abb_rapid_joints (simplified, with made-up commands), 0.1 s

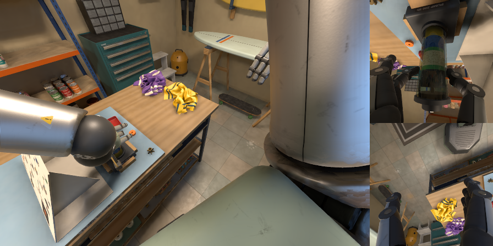R joints 150 -10 99 108 70 56 76, 347 -503 362, 0 0 -100, 0 100 0, 126, tips 0 -75 145, 23 74 147, 0 74 147, -23 74 147. L joints 132 3 -124 132 -69 -23 128, 517 69 162, 71 7 -70, -8 100 2, 53, tips 0 39 145, 23 -78 145, 0 -31 146, -23 -78 145. Torso joints 724. Base. Camera 122 -41 579, 57 -33 -75, -50 -87 0
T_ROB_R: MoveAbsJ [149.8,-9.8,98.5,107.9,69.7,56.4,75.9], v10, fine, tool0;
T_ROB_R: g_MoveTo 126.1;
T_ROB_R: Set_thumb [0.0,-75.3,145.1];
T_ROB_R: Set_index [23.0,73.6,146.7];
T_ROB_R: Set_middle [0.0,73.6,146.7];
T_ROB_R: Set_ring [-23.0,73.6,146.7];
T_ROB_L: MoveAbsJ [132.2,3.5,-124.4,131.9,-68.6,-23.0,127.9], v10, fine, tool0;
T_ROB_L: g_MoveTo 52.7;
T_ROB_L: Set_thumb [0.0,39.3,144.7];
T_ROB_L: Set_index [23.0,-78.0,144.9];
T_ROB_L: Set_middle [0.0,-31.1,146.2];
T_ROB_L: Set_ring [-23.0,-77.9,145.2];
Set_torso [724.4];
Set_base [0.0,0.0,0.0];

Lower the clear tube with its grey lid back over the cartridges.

T_ROB_L: MoveAbsJ [132.1,2.9,-124.2,131.7,-68.8,-22.8,128.3], v30, fine, tool0;
T_ROB_L: g_MoveTo 38.2;
T_ROB_L: Set_thumb [0.0,23.1,142.0];
T_ROB_L: Set_index [23.0,-77.7,145.1];
T_ROB_L: Set_middle [0.0,-7.2,139.4];
T_ROB_L: Set_ring [-23.0,-78.5,144.9];
Set_base [0.0,0.1,0.0];
